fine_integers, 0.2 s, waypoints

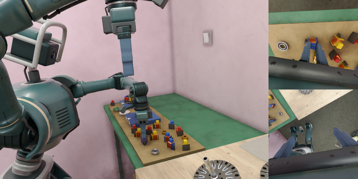R 385 -298 410, 0 0 -100, 0 -100 0, 110. L 420 81 55, 0 0 -100, 2 100 0, 16. Base. Camera 389 -768 465, 1 97 -23, 99 -3 -10
38504,-29819,41046,-31410,7,4,11000,41951,8079,5544,254,31391,-9,1612,0,0,0

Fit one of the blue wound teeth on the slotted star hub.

38522,-29840,41039,-31410,7,4,11000,41951,8079,5547,252,31391,-9,18,-26,19,1
